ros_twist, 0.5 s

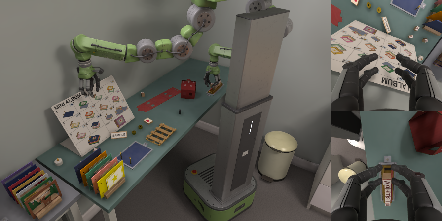R 295 -102 78, 0 1 -100, 91 42 0, 17, tips 18 -16 146, 18 17 147, -18 17 147, -18 -17 147. L 288 730 289, 0 0 -100, -70 72 0, 39, tips 18 28 147, 18 -28 147, -18 -28 147, -18 28 147. Base. Camera -874 966 925, 71 -42 -56, -52 -85 -2

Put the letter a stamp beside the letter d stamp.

right_twist: {linear: {x: 0.016, y: -0.039, z: -0.001}, angular: {x: -0.02, y: 0.01, z: -0.03}}
right_gripper: {position: 0.017}
right_thumb: {thumb_x: 0.000, thumb_y: 0.000, thumb_z: 0.000}
right_index: {index_x: 0.000, index_y: 0.000, index_z: 0.000}
right_middle: {middle_x: 0.000, middle_y: 0.000, middle_z: 0.000}
right_ring: {ring_x: 0.000, ring_y: 0.000, ring_z: 0.000}
left_twist: {linear: {x: 0.000, y: 0.000, z: 0.000}, angular: {x: 0.00, y: 0.00, z: 0.00}}
left_gripper: {position: 0.039}
left_thumb: {thumb_x: 0.000, thumb_y: 0.000, thumb_z: 0.000}
left_index: {index_x: 0.000, index_y: 0.000, index_z: 0.000}
left_middle: {middle_x: 0.000, middle_y: 0.000, middle_z: 0.000}
left_ring: {ring_x: 0.000, ring_y: 0.000, ring_z: 0.000}
cmd_vel: {linear: {x: 0.000, y: 0.000}, angular: {z: 0.000}}
